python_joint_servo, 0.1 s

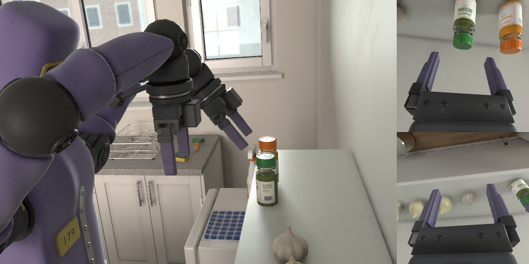R joints 136 11 -96 83 -46 98 -107, 277 23 1584, 0 0 -100, 0 100 0, 68. L joints -17 126 43 119 -78 67 -127, 358 199 1556, 58 0 -81, 0 100 0, 68. Torso joints 761. Camera 457 -526 1809, -24 92 -31, 97 22 -9
right.servo_j([2.371, 0.186, -1.679, 1.450, -0.798, 1.712, -1.865])
right.gripper.move(0.068)
left.servo_j([-0.305, 2.194, 0.753, 2.071, -1.367, 1.172, -2.213])
left.gripper.move(0.068)
torso.move(0.761)

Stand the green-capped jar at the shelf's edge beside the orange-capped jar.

right.servo_j([2.368, 0.185, -1.681, 1.444, -0.800, 1.714, -1.870])
left.servo_j([-0.233, 2.188, 0.781, 2.058, -1.289, 1.250, -2.245])
